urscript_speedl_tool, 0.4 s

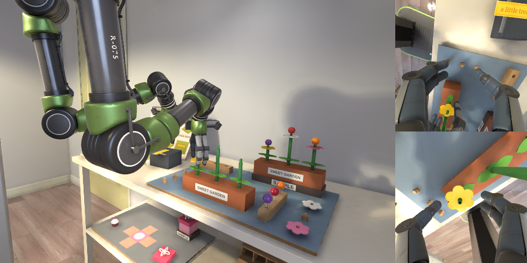R 5 220 772, 0 100 0, 32 0 -95, 74, tips 0 -46 145, 12 45 147, -12 44 147. L -117 189 882, -7 100 4, 51 0 86, 47, tips 0 33 145, 12 -31 147, -12 -32 147. Camera 1114, 0 16 99, 100 -3 0

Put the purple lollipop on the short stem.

speedl(in_tool([-0.004, 0.081, -0.097, 0.00, -0.04, 0.07]), a=5) # right
rq_move(105) # right
set_thumb([0.000, 0.000, 0.000]) # right
set_index([0.000, 0.000, 0.000]) # right
set_middle([0.000, 0.000, 0.000]) # right
speedl(in_tool([0.000, 0.000, 0.000, 0.00, 0.00, 0.00]), a=5) # left
rq_move(159) # left
set_thumb([0.000, 0.000, 0.000]) # left
set_index([0.000, 0.000, 0.000]) # left
set_middle([0.000, 0.000, 0.000]) # left
